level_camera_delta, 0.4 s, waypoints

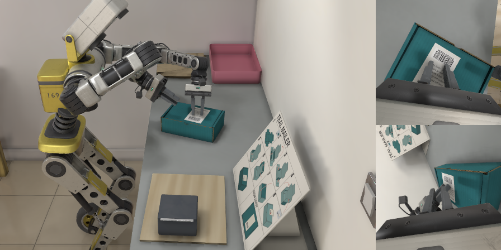R -51 850 1549, 83 45 -32, -42 89 17, 14. L 43 912 1557, -4 90 -42, -99 0 10, 26. Base. Camera 1001, 0 53 85, 100 0 0

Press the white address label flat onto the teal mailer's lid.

R500500500 L501487502501500500501 B500500500
